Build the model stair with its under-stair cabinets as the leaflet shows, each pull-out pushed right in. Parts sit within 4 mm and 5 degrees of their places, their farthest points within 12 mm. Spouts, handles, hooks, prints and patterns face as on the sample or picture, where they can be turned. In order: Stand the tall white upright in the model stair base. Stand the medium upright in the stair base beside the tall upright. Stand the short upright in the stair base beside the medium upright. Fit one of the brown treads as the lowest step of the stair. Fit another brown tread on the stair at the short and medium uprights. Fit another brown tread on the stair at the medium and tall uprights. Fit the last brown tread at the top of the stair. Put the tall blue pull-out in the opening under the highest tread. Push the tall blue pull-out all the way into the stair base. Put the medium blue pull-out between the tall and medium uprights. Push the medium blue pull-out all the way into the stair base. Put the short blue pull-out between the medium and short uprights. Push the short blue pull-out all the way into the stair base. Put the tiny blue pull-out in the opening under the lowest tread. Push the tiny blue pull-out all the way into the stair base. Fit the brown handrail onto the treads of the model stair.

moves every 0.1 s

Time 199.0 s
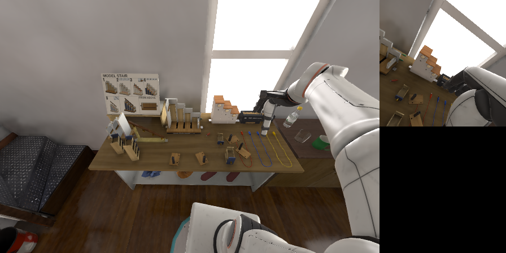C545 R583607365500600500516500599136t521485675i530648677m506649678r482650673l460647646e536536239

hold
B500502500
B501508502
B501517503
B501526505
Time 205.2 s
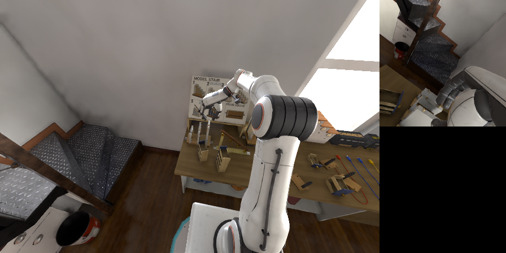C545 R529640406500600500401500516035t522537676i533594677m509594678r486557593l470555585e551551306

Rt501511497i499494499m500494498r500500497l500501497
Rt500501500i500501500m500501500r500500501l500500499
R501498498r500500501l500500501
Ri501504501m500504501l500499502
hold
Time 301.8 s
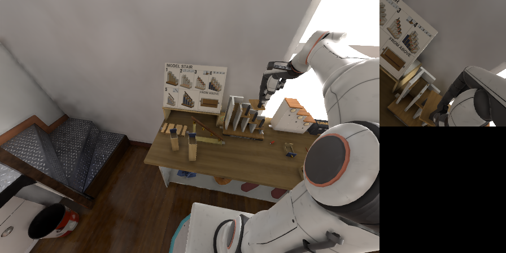C545 R590593395501600499508500600000t521551676i523580678m509564589r486560580l469559573e549535267

R474491540501504499500
R476507533501504499500
R480527524501504499500
R484541515501503499500
R491540506501502500500
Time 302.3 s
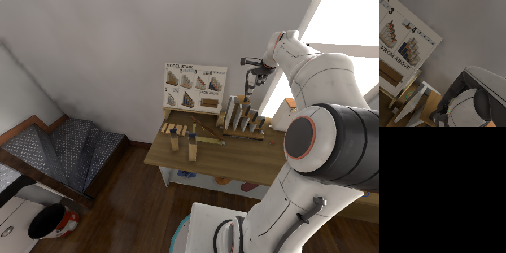C545 R578601411503600498515501599000t521551676i523580678m509564589r486560580l469559573e550538278

R497528501501502500500
R500514498
hold
hold
R501499499501500500500
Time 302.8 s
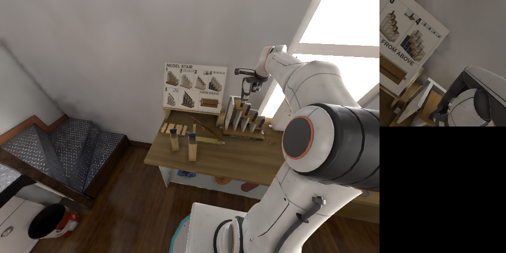C545 R577609412504600499517500599000t521551676i523580678m509564589r486560580l469559573e550538278

hold
Rt504520493r499501499
hold
hold
R500499498
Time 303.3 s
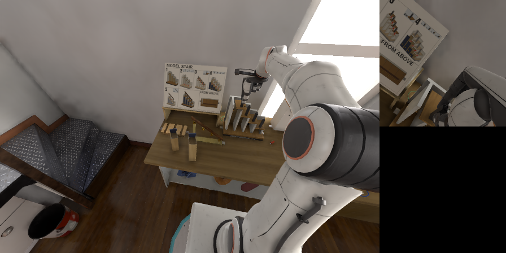C545 R577609412503600500517500599000t522551676i523580678m509564589r485561580l469559573e550538278

R501499497
hold
hold
R500498499
hold
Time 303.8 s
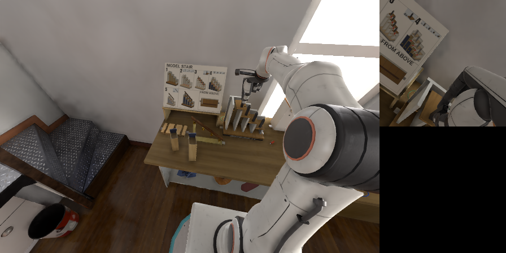C545 R577609412503600500517500599000t522551676i523580678m509564589r485561580l469559573e550538278

R498500501501501500500
R496502504502501500500
R494504506503501500500
R495504505502501500500
R497504503
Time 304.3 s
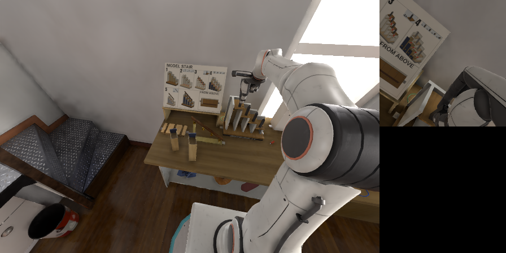C545 R575611415504600502519497598000t522551676i523580678m509564589r485561580l469559573e549538278

R499503501
R499503500
R500502499
R500502498
R501501498
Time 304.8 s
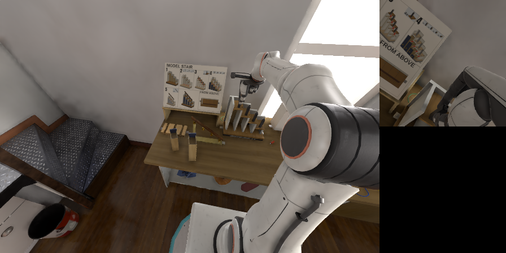C545 R575612415503600502519497598000t522551676i523580678m509564589r485561580l469559573e549538279

R500500499
hold
R500499499
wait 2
R500500499t502510497i502490497
Rt500501500i500499500l500500501
Rt500499500i500501500l500500501
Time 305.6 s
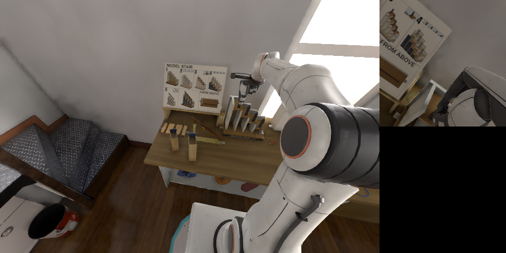C545 R575613415503600502519497598002t522549677i523581679m509564589r485561580l469559573e549538279

R500498499t500499500i499502500l501500500
R501498499t500499499l501500500
R503498498t500498500i499503500
R509500498t500493499i499508499m500498504r501497504l501498503
R515502500500499501500t500494500m500499505r501496505l500499505
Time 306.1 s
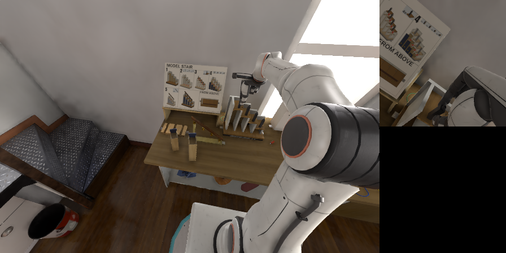C545 R576613415504600502519497598007t521546676i522584678m509564590r485560580l469559573e550538279

R517504506498492504500t500497500i499505500m499498511r500498508l501497507
R515504512497485506500t500501500m499500507r500499505l500499503
R510502510499487505500t500502500r500500504l500500502
Rm500500503r500500503l501500502
Rm500500503r500500503l501500502
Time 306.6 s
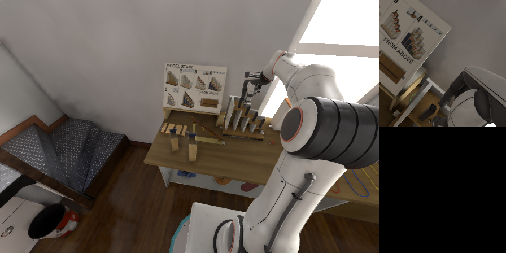C545 R582614419497600500503500600011t521544676i521590678m509562600r486557589l469557580e555541287

R499499499i501499499r500500503l501500502
R500500500500499501500i501497500m499500504r500500504l501499504
R500503504499491504500t500504500i501494500m499500504
R501507510500481508500i501496500
R499510513501476510500i501494500
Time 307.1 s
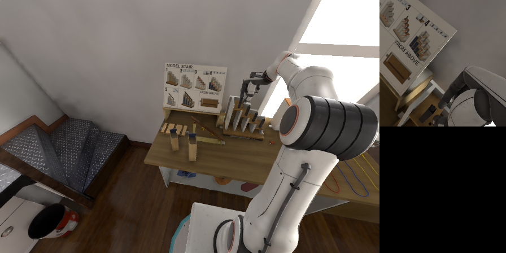C545 R581617422490599498484501599005t521547676i523585678m508562605r486557594l470556585e559544293

R494509512502476510500t500503500i501495500
R491508508501483511500t500503500i500495500
R493509504498494512500i500494500m501500500
R496510501498499510500t500503500i500495500
R498512500499500505500t500503500i500494500
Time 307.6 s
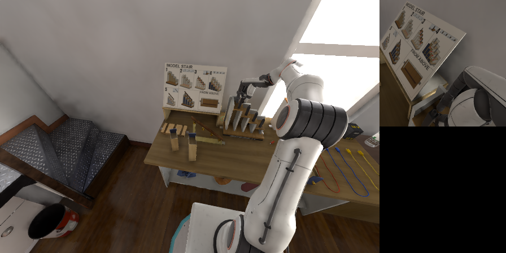C545 R577622425473596493465497594000t522551676i524577679m509562606r486557594l470556585e567554305

R499513499499501503500t500504501
R499515499t500504500
R499519500499500502500t499504500
R498524501t498503500
R498525500499500502500
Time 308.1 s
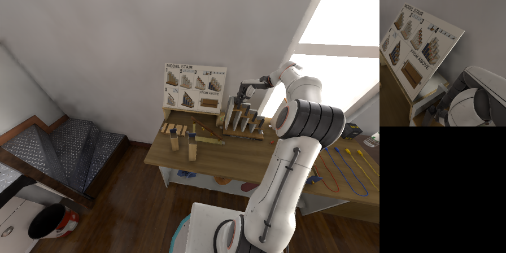C545 R577623426471595493466496594000t524558676i523575679m509562606r486557594l470556585e568556308

R498525500t497501501
Rt497497501i500496499
Rt498503499i502490497m500500498r500500498l500500498
Rt497506497i502486495m500499495r500500497
R499516500t497501499i501493497m500499496l500500497
R500504499499500500500t497483501i499513500m499500500r500500499l501500500
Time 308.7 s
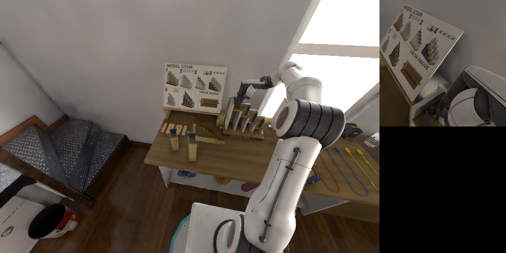C545 R577623426469595493466496594000t525558676i523575679m509561602r486557592l470556583e569556308

R502493498500500500500t497473501i498527501m500501504r500500502l501500502
R504483498t498472502i498530501m500500503
R504472490500496500500t498472500i498527499m500500502l500500502
R500468477500489500500t499486500i498523498
R490467464500482500500i499512499
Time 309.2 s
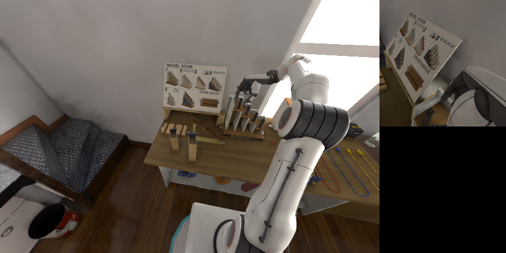C545 R578614421470595491459496591041t521523677i521610678m509562605r486557594l470556585e569555305

R478469457499478499500t500499500i500502500
R464477458499474499500i500497501
R453486463498472500500
R446498469497471500500i500498500
R442505473498470499500
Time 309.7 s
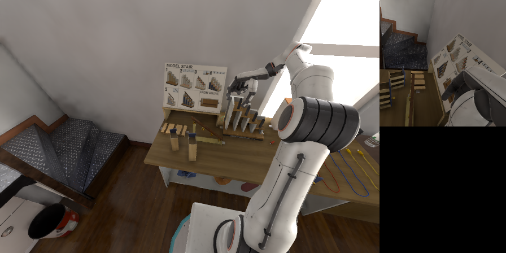C545 R562604402477595481426496567043t521522677i521612678m509562605r486557594l470556585e562549300

R441512476498471499500
R442515477498472500500
R443519477498472500500
R443521476499473499500
R445524475499476499500
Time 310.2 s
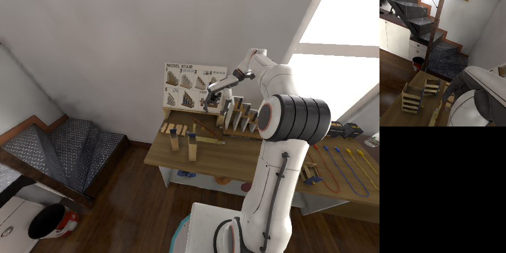C545 R532612388493596471402499520043t521522677i521611678m509562605r486557594l470556585e551549302

R448525474499480500500
R449527471499487500500
R452528469500494500500
R464524474
R478518482
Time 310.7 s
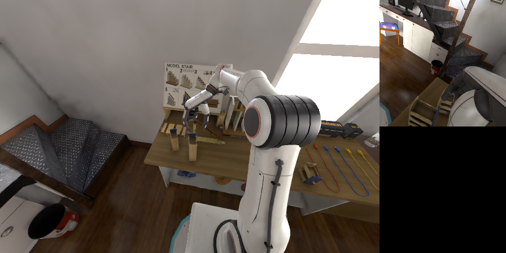C545 R505628372503595470400501494043t521522677i521611678m509562605r486557594l470556585e542545297

R491509491
hold
R501499498
hold
Rt500501500i500499500
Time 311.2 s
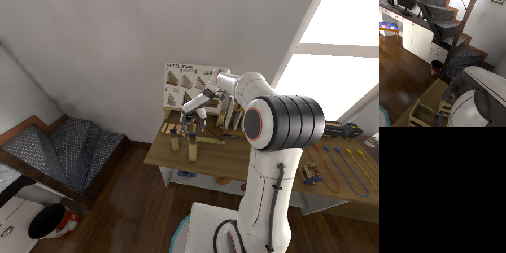C545 R502630370502596470400500495043t521522677i521611678m509562605r486557594l470556585e541544295

R500505498500501501500t500505500i500495500
R500513497500502501500
R501521497500502501500t500505500i500495500
R501525498t500505500i500495500
R501525499i500495500
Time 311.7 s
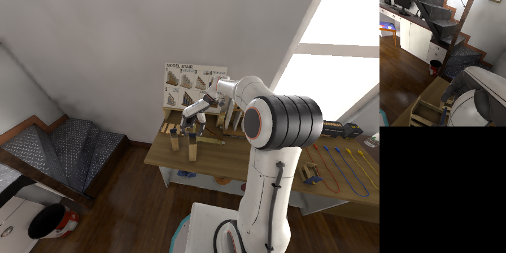C545 R502639369500595470400499497034t521528677i521605678m509561605r486557594l470556585e541545297

R500520499t500504500i500495500
R501512499t500504500i500495500
Rt500504500i500495500
Rt500504500i500494500
Rt500504500i500494500
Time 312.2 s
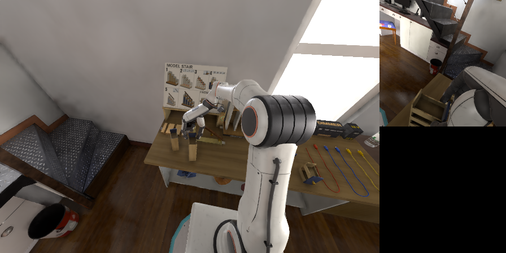C545 R502645369500595470400499497025t521534677i522599678m509561605r486557594l470556585e541546299

Rt500504500i499494500
Rt500501500i500498500
Rt501509498i501490497m500500498r500500498l500500498
Rt502518496i503482495m500500495r500500496l501500496
Rt502523494i503478493r500500496
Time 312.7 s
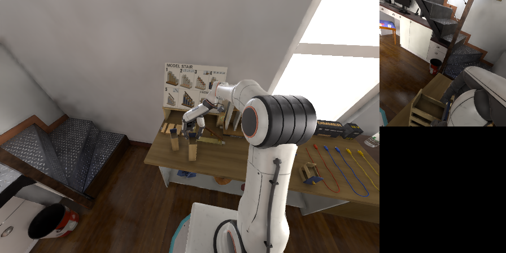C545 R502645369500595470400499497021t521536677i522594678m509562602r486557591l470556582e541546298

Rm500500495r500500496l501501496
Rt502523494i503478494m500500496r500500496l501501496
R501492499500504500500m500500496r500500496
R503482498501509500500m500500496r500501496l500501497
R511475497501516500500m500500496r500501496l500501497
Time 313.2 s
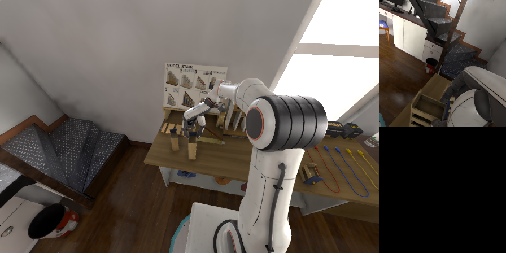C545 R502642369498596471400499504020t521537676i522595678m509562596r486557586l470557577e542544295

R520474495501524499500m500500496r499501496l500501497
R527478495501528499500m500500496r499501496l500501497
R529482494502529499500
R529486495502529498500m500501497r500502498l500501498
R528488495501528498500
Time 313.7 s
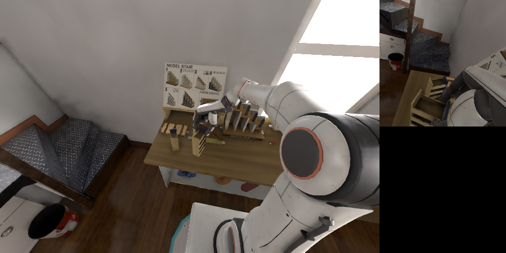C545 R515631368486596477414500552020t521537676i522595678m509562591r486558581l469559573e546536273

R528490495501528497500
R528491495501528497500m500501499r499502499
R527491496501529497500
R527492497500529497500
R527493497500528497500
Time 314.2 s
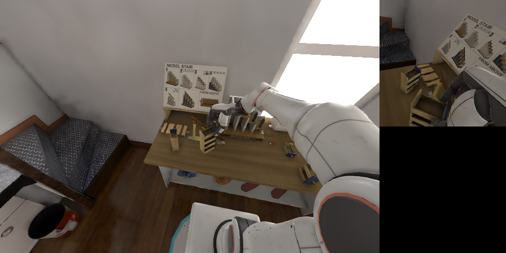C545 R531626367479597488459503591021t521537676i522595678m509564589r485561580l469559572e543534251

R526494497500528497500
R526495498500529497500
R526495499499528498500
R525496499500527498500
R524497500500526498500
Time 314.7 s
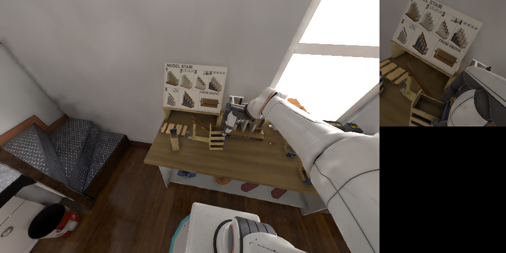C545 R544624367477597499511504599021t521537676i522595678m509564589r485561580l469559572e540536237

R522497501500526498500
R521497501500524498500
R521498502500523498500
R521499502500523498500
R520500503500523498500
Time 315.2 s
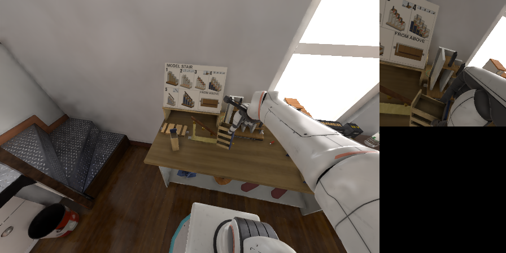C545 R556623369479597510554503584021t521537676i522595678m509564589r485561580l469559572e540537232

R520500504500523499500
R522501507500525499500
R523502509500527498500
R522504512501528498500
R520506516501528498500
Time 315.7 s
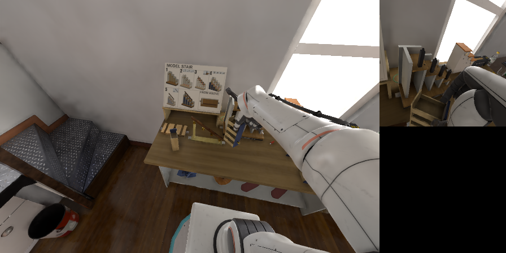C545 R567625374486597520587502549021t521537676i522595678m509564589r485561580l469559572e542536239

R516509520501528498500
R511512523500529498500
R504514526500529498500
R497516528500529498500
R494515525500525498500
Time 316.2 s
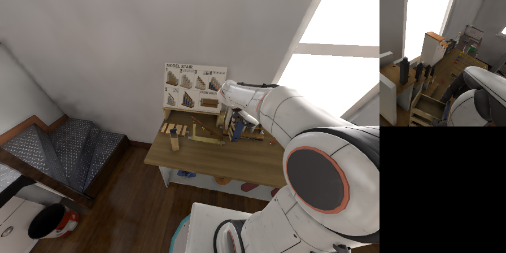C545 R571631385499597525600501502021t521537676i522595678m509564589r485561580l469559572e543535266

R493512520500519499500
R495507512500511500500
R498503504500504500500
hold
hold
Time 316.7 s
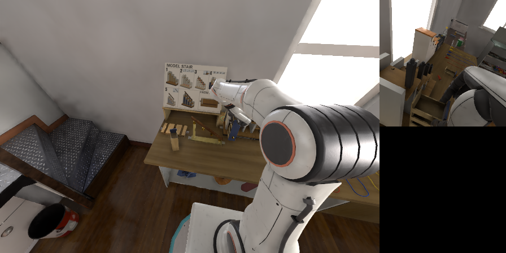C545 R569635391505597524598499483021t521537676i522595678m509564589r485561580l469559572e542538280

R499500499
R499502501501500499500
R500503506
R502501512501500499500
R505499519
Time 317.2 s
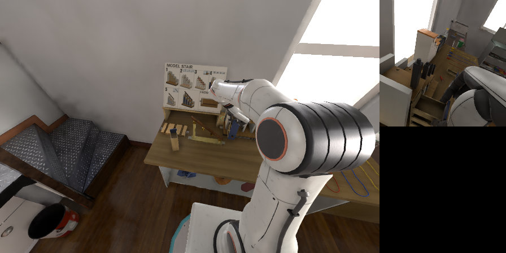C545 R570636395506597525598498483021t521537676i522595678m509564589r485561580l469559572e541539282

R506499523
R505500523501500500500
R503502519503500500500t504522494
R502505513504500500500
R502502507504499499500
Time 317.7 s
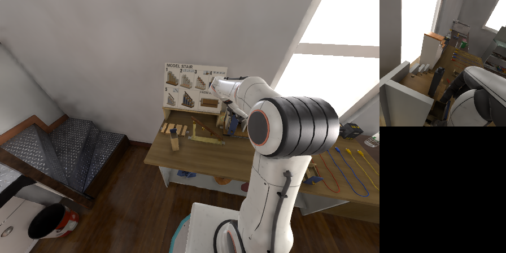C545 R571637406506596528598499482021t522537676i522595678m509564589r485561580l469559572e541542291

hold
R500500500501500500500
hold
hold
R501499500t502517496i502483495
R500498500t501506499i501494499
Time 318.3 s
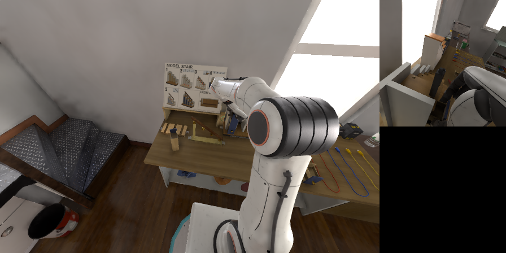C545 R571637406507595529598498483021t522537676i522595678m509564589r485561580l469559572e541542291

R500498499t500499500i500501500
R500501496501500500500t500499500i500501500
R499513487505497499500t500498500i500502500
R499526478510494499500t500498500i500502500
R498532474513493499500t500494500i500506500m500499503r500499502l500499502
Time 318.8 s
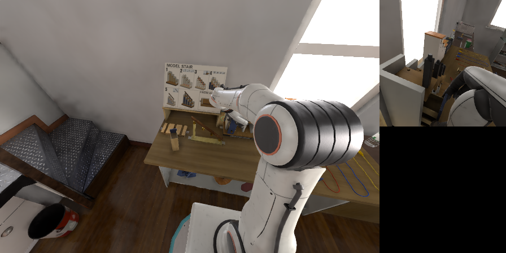C545 R571643402506593536599499487026t522533677i522598678m509564589r485561580l469559572e541540285

R497533474515492499500t500491500i500509500m500499508r501496505
R495533476514492499500t500493500i500507500m500497510r500497509l501497507
R489525482509495500500t499497500i499503500m500498510r500499506l501499504
R481515490503498500500m500500508r500500504l502497505
R478506499t500501500m500501506r500500503l501498504
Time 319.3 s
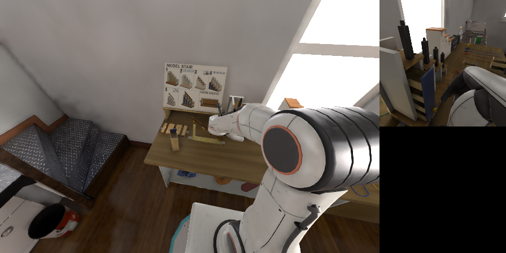C545 R565656393502584554600500498036t521526677i521606678m509561602r486558588l469556579e541537277

R479502504l501498504
R488500509r500500503
R498499511r500500503l500500502
R503499514r500500503l500501502
R504499515
